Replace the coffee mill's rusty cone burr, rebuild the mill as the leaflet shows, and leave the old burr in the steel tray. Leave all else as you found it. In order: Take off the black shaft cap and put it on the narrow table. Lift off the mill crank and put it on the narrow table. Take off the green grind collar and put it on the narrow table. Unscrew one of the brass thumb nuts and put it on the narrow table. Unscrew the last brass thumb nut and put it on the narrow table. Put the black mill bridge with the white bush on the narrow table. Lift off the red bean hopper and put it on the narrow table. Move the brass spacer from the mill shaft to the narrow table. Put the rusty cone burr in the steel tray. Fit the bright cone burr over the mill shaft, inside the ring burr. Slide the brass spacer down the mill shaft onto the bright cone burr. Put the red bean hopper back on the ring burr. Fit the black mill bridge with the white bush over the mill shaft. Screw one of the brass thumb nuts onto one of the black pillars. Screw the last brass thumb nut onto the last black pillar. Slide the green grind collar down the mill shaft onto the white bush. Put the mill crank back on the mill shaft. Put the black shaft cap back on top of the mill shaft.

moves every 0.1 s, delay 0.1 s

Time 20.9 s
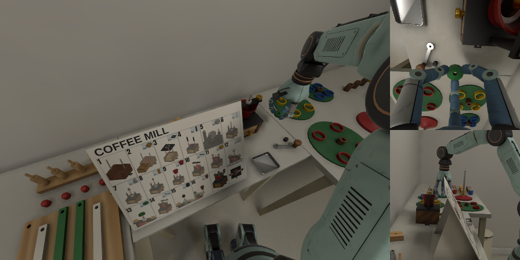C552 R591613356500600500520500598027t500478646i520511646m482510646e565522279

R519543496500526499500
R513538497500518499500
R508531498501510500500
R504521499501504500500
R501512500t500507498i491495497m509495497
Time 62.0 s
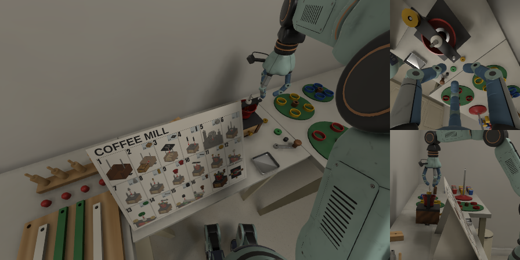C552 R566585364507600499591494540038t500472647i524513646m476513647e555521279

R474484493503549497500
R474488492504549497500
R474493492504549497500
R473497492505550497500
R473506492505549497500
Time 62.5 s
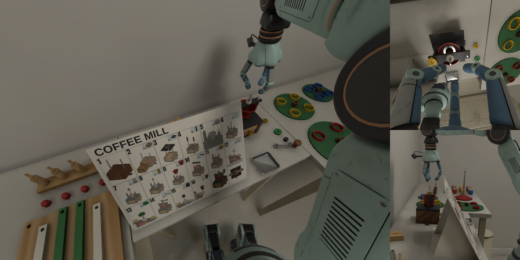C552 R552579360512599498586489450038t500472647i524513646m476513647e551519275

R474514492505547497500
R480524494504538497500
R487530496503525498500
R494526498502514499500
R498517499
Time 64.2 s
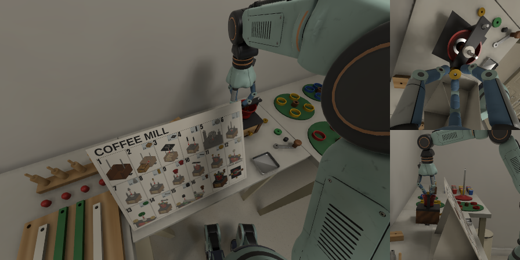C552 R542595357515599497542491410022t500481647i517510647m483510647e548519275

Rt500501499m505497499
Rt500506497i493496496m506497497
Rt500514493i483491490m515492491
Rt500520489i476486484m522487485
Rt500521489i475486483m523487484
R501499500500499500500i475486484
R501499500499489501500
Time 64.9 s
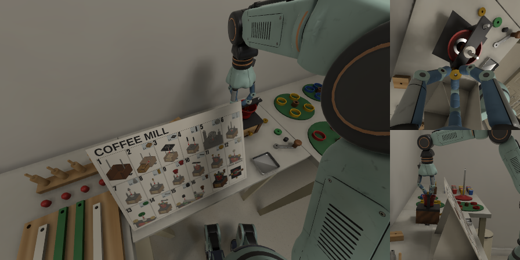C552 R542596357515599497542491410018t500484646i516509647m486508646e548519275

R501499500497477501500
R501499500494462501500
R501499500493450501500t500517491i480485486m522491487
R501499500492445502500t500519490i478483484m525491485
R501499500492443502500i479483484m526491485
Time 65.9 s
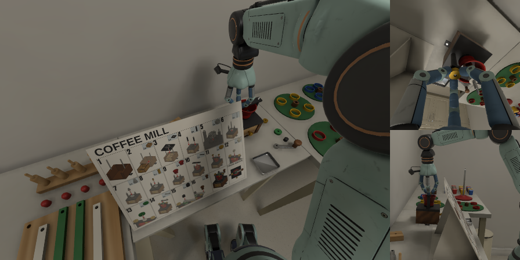C552 R543595357514599498575491566017t500484646i513509646m484507647e548519274

R501499501491443501500i480482486
R501499501491443501500
R501500501492443501500i481483486m528493483
R500500501492443501500
R500499501492443501500
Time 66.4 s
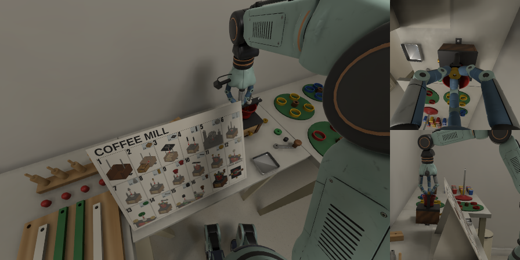C552 R543595357514599498477505597017t500483647i515507645m486507646e548519274

R500499501492443501500m525492484
R500499500492444501500
R500500500491444501500i475491487m520487486
R499500500491443501500i473494487m518483487
R499499500492443502500i472496486m516482487
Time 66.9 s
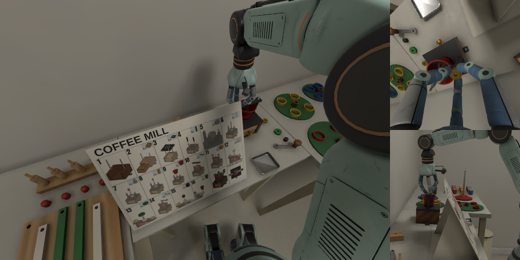C552 R543595357514599497404514525017t500484646i518502646m491513645e548519275

R499499499492443502500
R499500499492443501500i472495485m517482487
R499500500492444501500
R499500500492444501500
R500500500492443501500i473494485m519482486
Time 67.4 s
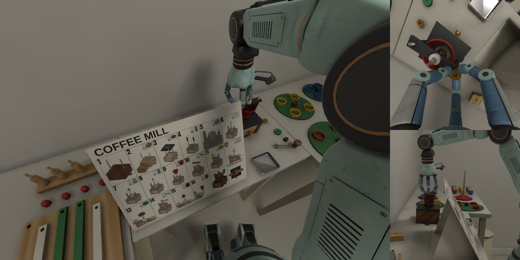C552 R543595357514599497433508427017t500484646i516505646m487510645e548519275

R500500500492443502500
R500500500492447501500
R499500500495467500500
R499500500498488500500
hold
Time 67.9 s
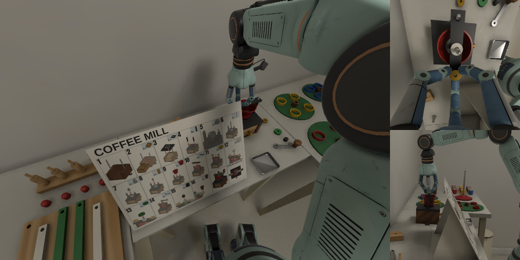C552 R543595357514599497499498400017t500485646i515507646m485509646e548519275

hold
R499500499500502500500t500514493i481493490m517487490
R499499499501505499500t500505498i493498497m506495497
R499498499502516499500t500499500i501501500m499500500
R499498499504529499500t500497500i502502500m497501500
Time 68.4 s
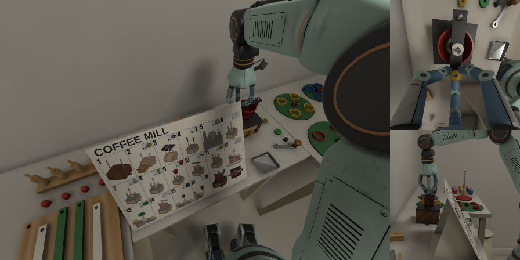C552 R543595357514599498493499400019t500484647i516507647m485510646e548519274

R499498500506542498500t500497499i503503499m496501500
R500499500507551498500m497501500
R500500500508556499500m499500500
R501500500508557499500t500498500i501501500
R500500500508556498500
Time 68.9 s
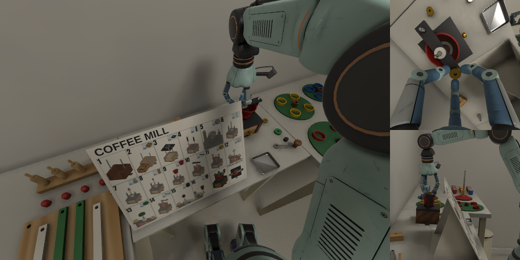C552 R543594357514599498414511451027t500480646i519510646m481511646e548519274

R500501500508556498500
R500500500508557498500t500499501
R500500500508556499500m500500501
R500500500508557499500
R500500500508556498500i500501500
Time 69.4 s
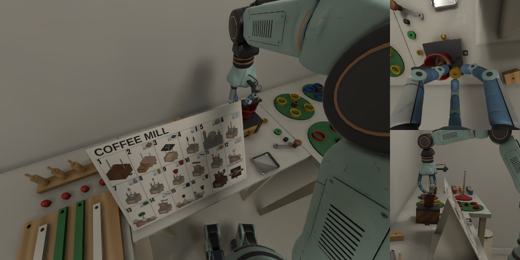C552 R543594357514599498417513554028t500478647i519510646m481511647e548519274

R500500500508556498500
R500500500508556499500
R501500500508556499500
R501500500508556498500
R500500500508556498500
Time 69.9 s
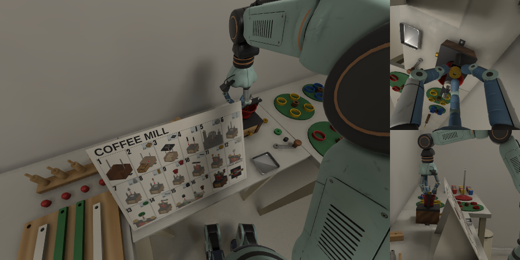C552 R543595357514599498496503600028t500478647i519511646m481511647e548519274

R499500500508557499500
R500500500508556499500
R500500500508556498500
R500500500508556498500
R500500500508556498500
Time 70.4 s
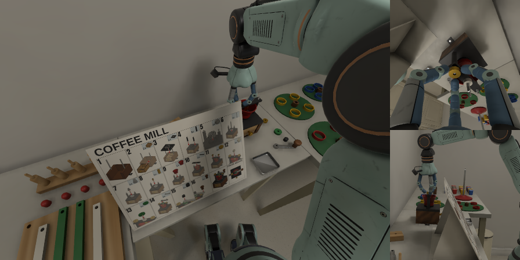C552 R543595357514599497585489551028t500478647i519511646m481511647e548519275

R500500500508556498500
R500500500509557498500
R500500500509556498500
R500500499508556499500
R500501500508557499500
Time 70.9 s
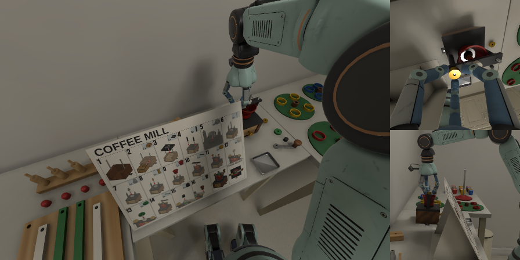C552 R543595357515599498585486449028t500478647i519511646m481511647e548519274

R500502500507552498500
R499502500505533499500
hold
R500500500
hold
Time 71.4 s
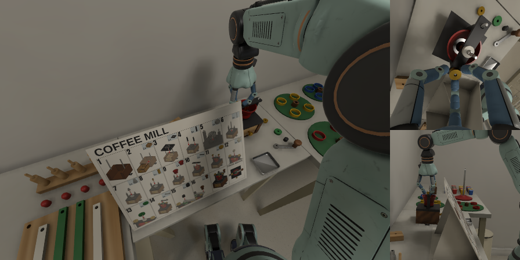C552 R542595357514599498539492408028t500478647i519511646m481511647e548519274

Rt500506500i497498501m505497500
hold
R500500500499499500500t500506500i496498500m505497500
R500500500499498500500t500501499i495497499m501500499
R501500500500497500500t500504498i496498498m505497497
R501500500500495500500t500508496i491494495m511494494
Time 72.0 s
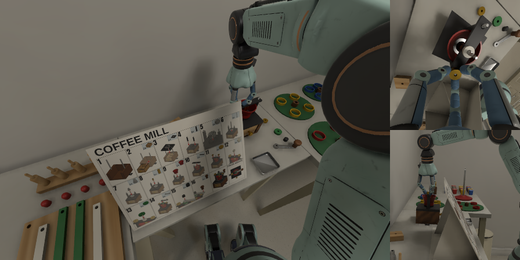C552 R543595357514599497542492410021t500482647i516510647m483509647e548519274

R500500500498489500500t500510495i489493494m514492493
R500500500496472500500t500510496i490493495m513493494
R500500500494456501500
R500499500493448502500
R500500500492447502500t500511495i489492494m514492493
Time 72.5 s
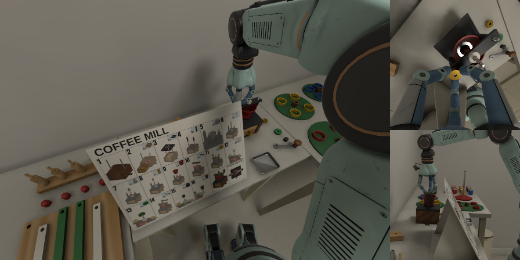C552 R543595357514599498586486450019t500483647i515510646m484509647e548519274

R500500500492447501500t500512495i488491493m516491492
R501500500492446501500t500513494i487490492m517491490
R501500500492446502500
R501500500492446502500
R501500500492446501500i488490493
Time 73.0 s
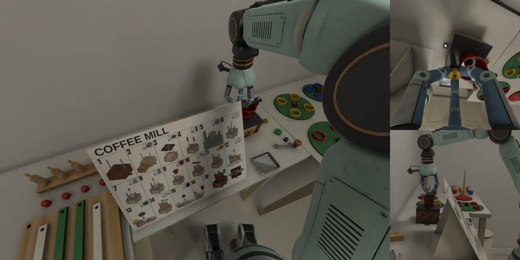C552 R543595357514599498591488539018t500483647i514510646m484509647e548519274

R501500500492446501500
R501500500492446501500i489490494
R501500500492445501500
R501500500492446501500
R501500500492446501500
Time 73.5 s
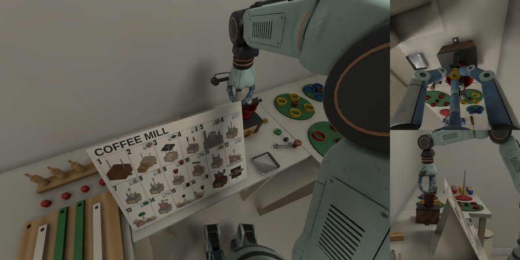C552 R543595357514599498514500599018t500483647i514509645m485509647e548519274

R501500500492446501500
R501500500492446501500
R501500500492446501500i489491494m515490491
R501500500492447501500
R501500500492446501500
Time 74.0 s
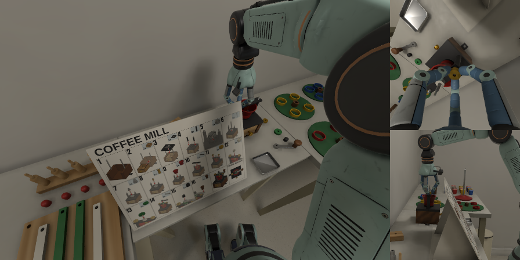C552 R543595357514599498417513554018t500483647i515509645m485508646e548519274

R501500500492446501500
R501500500492446501500
R501500500492446501500
R501500500492446501500
R501500500492446501500t500515493i489490494m514489492
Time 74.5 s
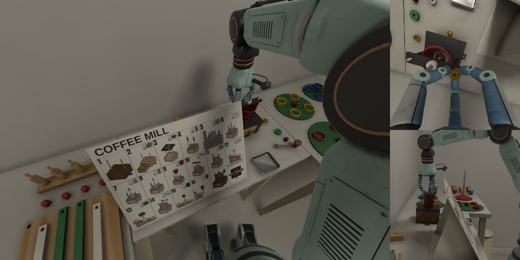C552 R543595357514599497411511456018t500483647i515509646m486508646e548519275

R501500500493446501500
R501500500493446501500
R501500500492447501500
R501500501492450501500
R501500501496469501500
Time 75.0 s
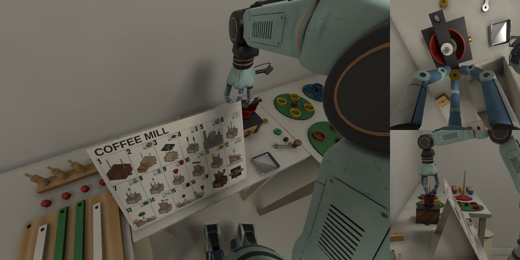C552 R543595357514599497489499401018t500483647i516509647m486508646e548519275

R501500501499488500500
hold
hold
R500500500500502500500t500511495i491492495m510491495
R500499500501505500500t500504498i497497498m504497498
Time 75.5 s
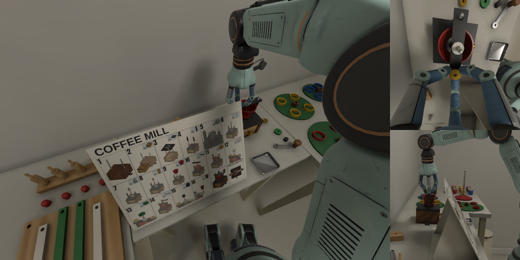C552 R542595357514599497499498400018t500483647i516509647m486509646e548519274

R501499500502516499500t500499500i501501500m499501500
R500498500504529499500t500497500i503502500m497501500
R500498500506542498500t500496500i504503500m496502500
R501499500507551498500i503502500
R500500500508555499500t500497500i501501500m499501500
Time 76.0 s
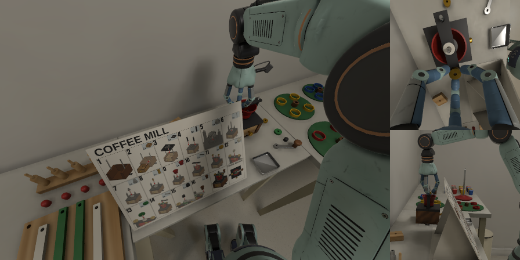C552 R543594357514599497442506419028t500478647i519511647m482511647e548519274

R500501500508556499500m499500500
R500500500508556498500
R500500500508556498500t500500499
R500500500508556498500
R500500500508556499500
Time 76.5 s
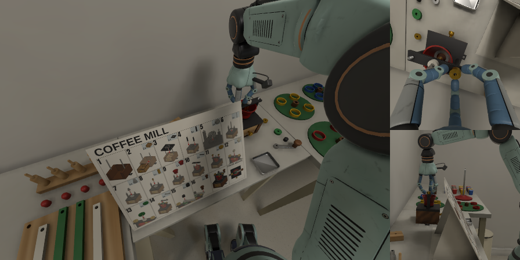C552 R543594357514599498401514502029t500477647i519512647m481511647e548519274

R500500500508557499500
R500500500508556498500
R500500500508556498500
R500500500508556499500
R501500500508556499500
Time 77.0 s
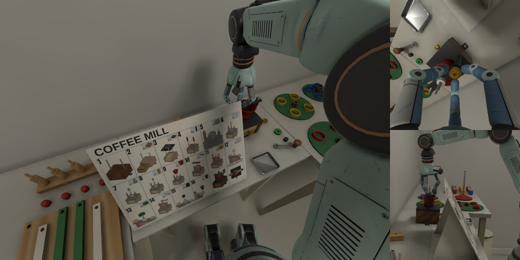C552 R543594357514599498465507593029t500477646i519512647m481511647e548519274

R500500500508557498500
R500500500508556498500
R500500500508556499500
R500500500508556499500
R500500500508556498500
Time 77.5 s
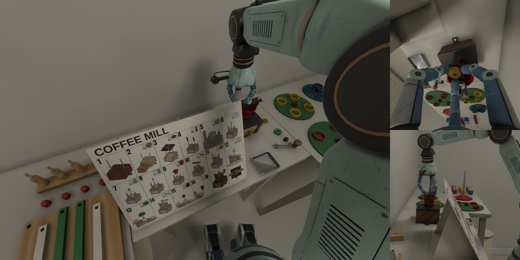C552 R543594357514599497565493576029t500477646i519512647m481511647e548519274

R500500500508556498500
R500500500508557498500
R500500500509557498500
R500500500509556498500
R500500500508555498500
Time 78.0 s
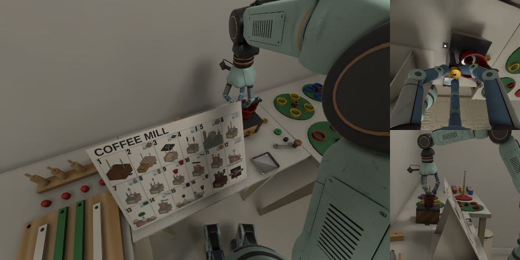C552 R543594357515599498597485479029t500477646i519512647m481511647e548519274

R500500500508556499500
R499502500508557499500
R500503500507553498500
R500502500505533499500
hold
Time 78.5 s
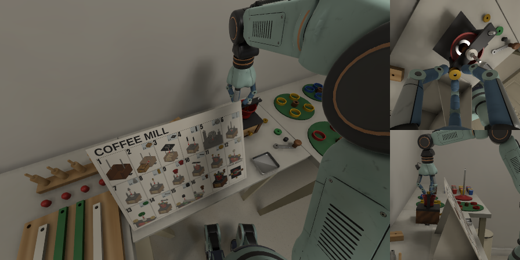C552 R543595357514599497541492409029t500477646i519512647m481511647e548519274

R500499500500502500500
R500500500
hold
Rt500504500i495497500m504498500
R500500500500499500500
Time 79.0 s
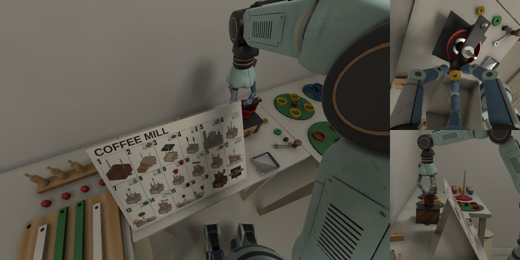C552 R543595357514599497539492408029t500477646i519512647m481511647e548519274

R500500500500498500500t500504500i495497500m504497500
R500500500500498500500t500504501i495497500m505497500
R500500500500498500500t500502499i496497498m504498498
R500500500499495500500t500507497i490494495m510495495
R500501500498488500500t500511494i485491491m515492491
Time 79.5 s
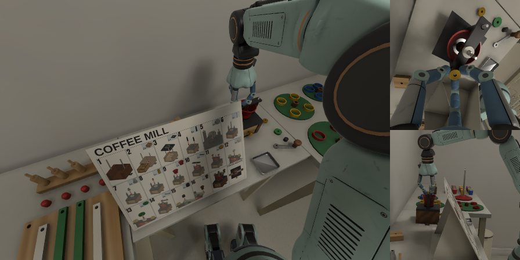C552 R543595357514599497544491411020t500481647i515509647m484509647e548519274

R500500500496472501500i485491490
R500499500494456501500m515493492
R500499500493448501500i486490491
R500499500492446502500
R500499500492447502500m516494492
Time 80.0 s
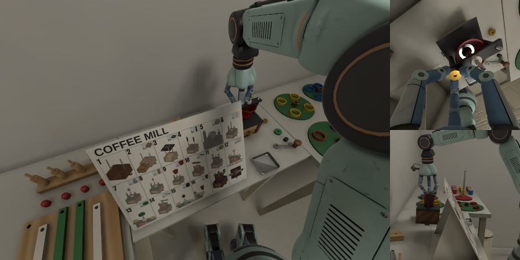C552 R543595357514599497594486469018t500482646i514509646m484508646e548519274

R500499500492446502500
R500499499492446501500
R500499499492446501500
R500499500492446502500
R500499500492447502500i488490492m517495491
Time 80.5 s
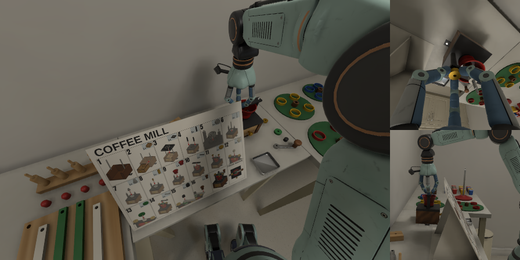C552 R543595357514599498575491566018t500482646i513509646m484508647e548519274

R500499499492447501500
R500499499492446501500
R501499500492445502500
R501499500492446502500
R500499500492447501500i488490494
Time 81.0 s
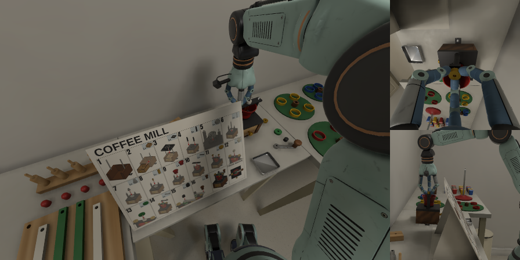C552 R543595357514599498483505598018t500482646i514509645m485508646e548519274

R500499500492446501500
R500499500492446501500
R500499499493446501500
R500500499492446501500
R500500500492446501500
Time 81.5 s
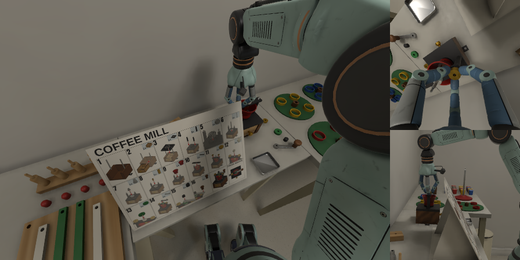C552 R543595357514599498408514536019t500482646i515508646m485508646e548519274

R500500500492446501500
R501499499492446501500t500511494m514496493
R501500499492446501500
R501500499492446502500
R501499499492446502500
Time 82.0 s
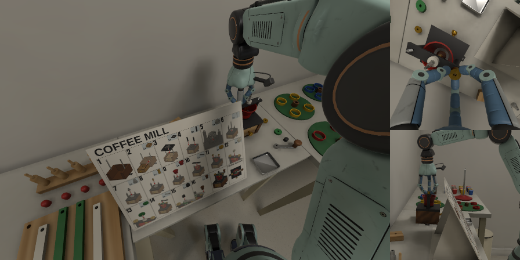C552 R543595357514599497416511447018t500482646i516508646m486508645e548519274

R501500500493447501500
R500500500493446501500t500510495i485491492m514494493
R501499499493449501500
R501499500495469501500
R501500500498489500500
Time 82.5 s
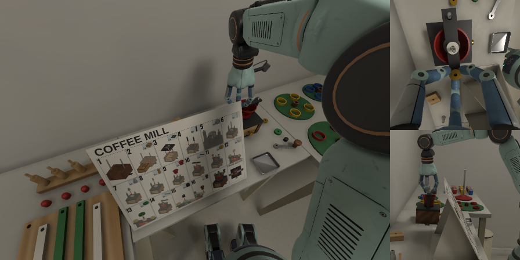C552 R542595357514599497495498400018t500483645i515509647m486508645e548519275

hold
hold
R501499500501502500500t500507497i488492494m511496495
R501498500501505500500t500502499i496497498m504499498
R501497500502516499500t500499500i501500500m499500500
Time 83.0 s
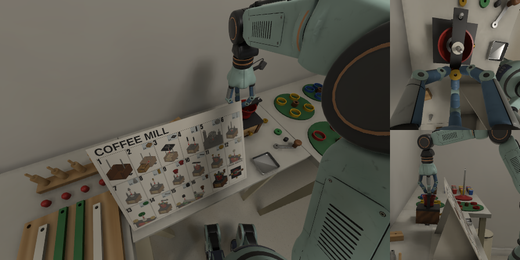C552 R542595357514599497496498400019t500482645i516509647m485509646e548519274

R501497500504529499500t500497500i503502500m498501500
R500498500506542499500t500497500i503502500m497501500
R500499500507551498500t500497500
R500500500508555498500t500499500
R500500500508556498500t500501500
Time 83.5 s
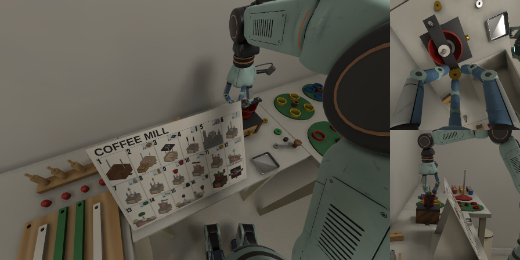C552 R543594357514599497426509434027t500478646i519511647m482511646e548519274

R500500500508556498500t500499500i502501499m498501500
R500501500508556498500
R500501500508556499500t500498501
R500500500508556499500t500498501m498501500
R500499500508556498500
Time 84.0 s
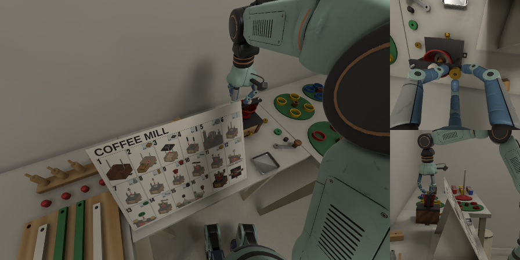C552 R543594357514599497407514534031t500477646i521512646m480512646e548519274

R500500500508556498500
R500500500508557498500
R500500500508557499500
R500500500508556499500
R500500500508556498500
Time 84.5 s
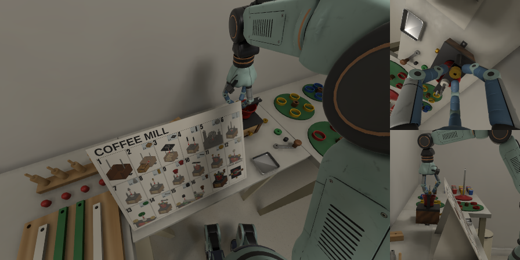C552 R543594357514599497486505599032t500476646i521512646m479512646e548519274

R500500500508556498500
R500500500508556498500
R500500500508557498500
R500500500509557498500
R500500500509556498500
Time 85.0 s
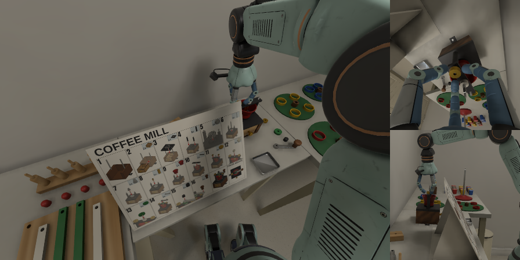C552 R543594357515599497573491568032t500476646i521512646m479512646e548519274

R500500499508556499500
R500500500508556499500
R500500500508555498500
R500500500508556498500
R500500500508556498500
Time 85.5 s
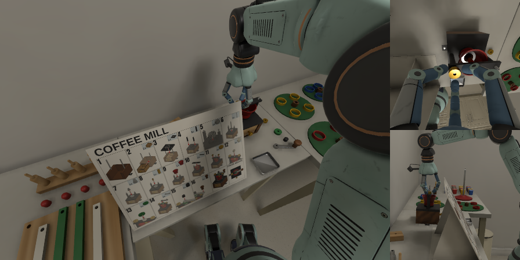C552 R543594357514599497590486458032t500476646i521512646m479512646e548519274

R500502500508556498500
R500503500508552498500
R500502500505533499500
hold
R500500500500502500500
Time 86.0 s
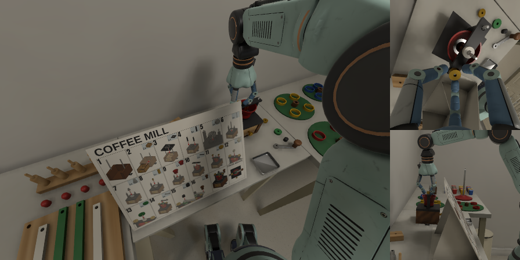C552 R543595357514599497540492409032t500476646i521512646m479512646e548519274

hold
hold
R500500500500499500500t500505500i496498500m503498500
R500500500500498500500
R500500500500498500500t500505500
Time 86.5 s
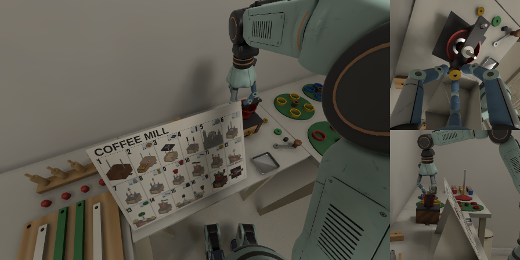C552 R543595357514599497541492409025t500480646i518510646m481511646e548519274

R500500500500498500500t500505500i496498500m503498500
R500500500499495500500t500505500i496498500m503498500
R500500500498488501500t500499500i499499500m503498500
R500500500496472501500i501500500m504498501
R500500499494456501500t500505498i496497498m503499499
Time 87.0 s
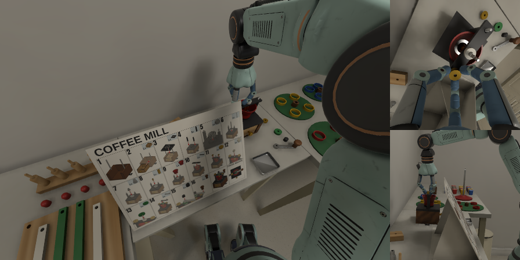C552 R543595357514599497568488427022t500480647i517510647m483509647e548519274

R500500499493448501500t500511496i490494495m508496495
R500500500492447502500t500515494i485491492m513494492
R501500500492447502500i485490492m514494492
R501500500492447502500
R501500500492447501500i487489492
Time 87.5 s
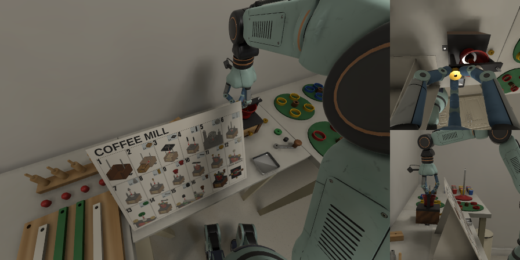C552 R543595357514599497597487519018t500484646i514510646m484508646e548519274

R501500500492446501500m515495492
R501499500492445502500
R501499500492446502500
R501500500492446501500
R500500500493447501500i488489493
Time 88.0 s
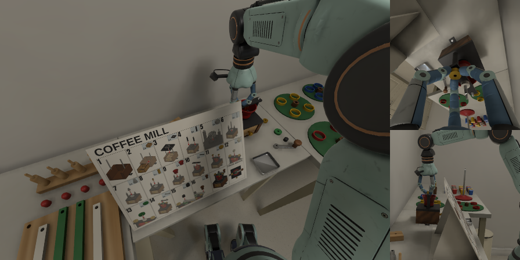C552 R543595357514599498534497594018t500483647i514509645m484507646e548519274

R500499501492446502500
R501499501492446501500
R500500500492446501500
R500500500492446501500t500514493i488490494m515497493
R500500500492446501500
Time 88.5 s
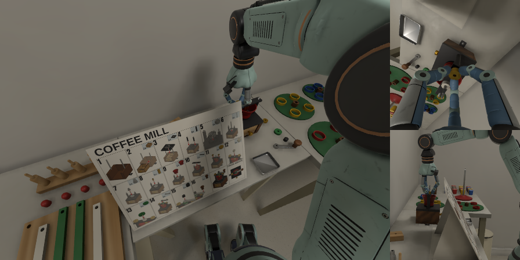C552 R543595357514599498437511577018t500483647i515508645m485507645e548519274

R500499500492446501500
R500500500492446501500
R500500500492446501500
R500500500492447501500
R500500500492447501500
